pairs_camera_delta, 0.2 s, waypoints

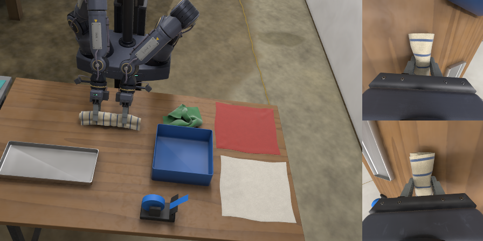R -359 -17 1631, -12 96 26, -4 -26 96, 44. L -239 -4 1639, -12 96 25, 4 26 -97, 35. Base. Camera 1248, 12 -68 -73

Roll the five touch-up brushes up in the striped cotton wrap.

R: position x=+0 y=+0 z=+1 rotation rx=-0.4 ry=+0.1 rz=+0.6 grip=-3 | L: position x=-1 y=+1 z=+1 rotation rx=+0.1 ry=+0.0 rz=+0.1 grip=-3 | base forward=+0 left=+0 turn_left=+0.0
